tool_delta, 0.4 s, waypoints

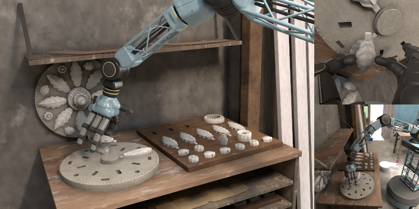R -235 457 1211, -27 96 2, -42 -10 -90, 42, tips 0 -36 158, 30 95 176, 0 29 160, -30 94 176. Base. Camera 541, -1 27 96, 100 5 0

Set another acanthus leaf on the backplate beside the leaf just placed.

R476559540497499489486t500510496i500500500m500485494r500500500 B500500500
